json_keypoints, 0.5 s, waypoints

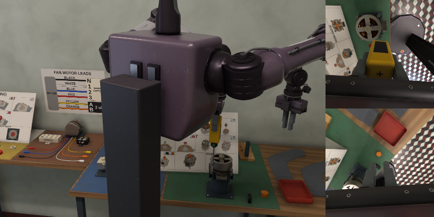R 566 -245 1118, 0 0 -100, -30 -95 0, 15. L 365 -20 1129, -1 0 -100, -94 -33 0, 42. Base. Camera -642 -502 1606, 75 56 -35, 60 -80 0
{"right": {"points": [566.4, -244.9, 1237.5, 571.7, -228.2, 1117.5, 561.2, -261.5, 1117.5]}, "left": {"points": [365.4, -20.5, 1249.2, 335.6, -30.4, 1129.3, 393.8, -9.9, 1129.0]}, "base": [0.0, 0.0, 0.000]}

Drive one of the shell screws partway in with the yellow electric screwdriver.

{"right": {"points": [565.7, -244.5, 1237.9, 571.0, -228.0, 1117.9, 560.6, -261.2, 1117.9]}, "left": {"points": [364.2, -20.1, 1237.9, 339.0, -28.4, 1118.0, 387.9, -11.2, 1117.8]}, "base": [0.1, 0.0, 0.000]}
